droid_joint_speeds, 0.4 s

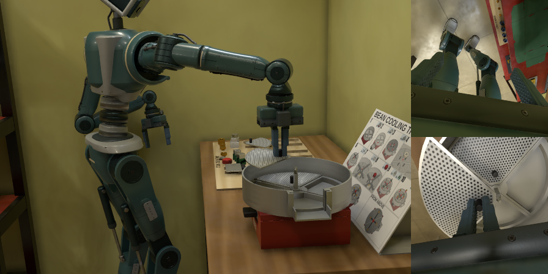R joints 69 110 -87 61 -75 79 -115, 142 -764 213, 0 1 -100, 90 -43 0, 11. L joints -22 14 -12 135 22 -105 50, 227 156 37, 0 -24 -97, 44 -87 22, 110. Torso joints 486. Base. Camera -627 -1659 549, 50 83 -24, 85 -53 -5

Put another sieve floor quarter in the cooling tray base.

[0.04, -0.07, -0.21, -0.19, 0.13, -0.11, -0.30, 1.00, 0.00, 0.00, 0.00, 0.00, 0.00, 0.00, 0.00, 0.00, 0.000, 0.000, 0.000, 0.000]
